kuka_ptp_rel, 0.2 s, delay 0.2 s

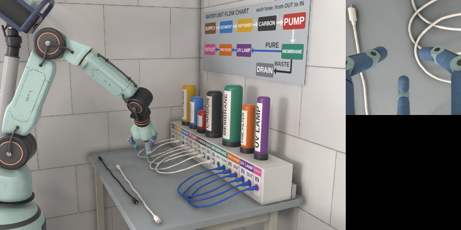R joints 16 4 115 45 53 -9, 433 13 113, 22 47 -85, 82 -56 -10, 50, tips 0 -34 147, 28 16 146, -28 17 146. Torso joints 128. Base. Camera 4 -1270 523, 39 90 -20, 92 -39 0

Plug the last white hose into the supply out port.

PTP_REL {A1 -4.41, A2 0.68, A3 3.01, A4 -0.87, A5 -0.72, A6 -7.94}
GRIP(50.0)
